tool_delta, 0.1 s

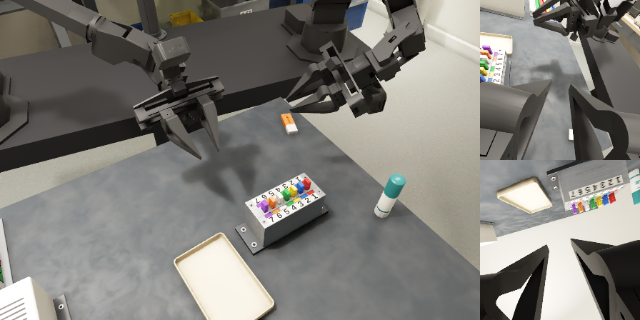R -56 387 385, 50 32 -80, 85 -2 52, 30. L 95 382 487, -83 54 -9, -18 -10 98, 24. Camera 534, 0 74 68, 100 1 0

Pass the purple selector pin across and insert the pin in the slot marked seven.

done
